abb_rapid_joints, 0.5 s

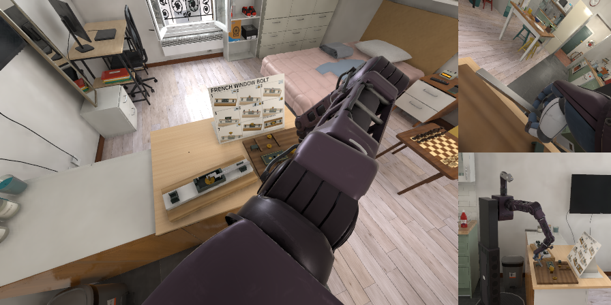R joints 1 98 -71 83 117 -62 173, 74 -545 103, 0 0 -100, -92 38 0, 3, tips 14 28 90, 16 48 91, 6 38 53, -8 34 48, -18 34 44. Torso joints 800. Base. Head -48 55. Camera 98 -58 690, 39 -42 -82, -74 -67 0
MoveAbsJ [1.0,98.5,-70.6,82.7,117.3,-62.1,172.7], vmax, fine, tool0;
g_MoveTo 2.6;
Set_thumb [14.2,27.6,90.3];
Set_index [16.4,47.9,91.4];
Set_middle [5.7,37.6,52.9];
Set_ring [-8.2,34.2,47.9];
Set_little [-17.9,33.6,43.8];
Set_torso [799.7];
Set_base [0.0,0.0,0.0];
Set_head [-47.9,54.9];

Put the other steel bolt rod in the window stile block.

MoveAbsJ [1.6,98.5,-71.2,82.9,117.2,-62.0,172.9], vmax, fine, tool0;
g_MoveTo 0.0;
Set_thumb [14.9,34.0,87.7];
Set_index [16.8,41.9,88.3];
Set_middle [5.7,37.6,52.8];
Set_ring [-8.3,34.3,47.7];
Set_little [-17.6,33.6,43.8];
Set_torso [826.6];
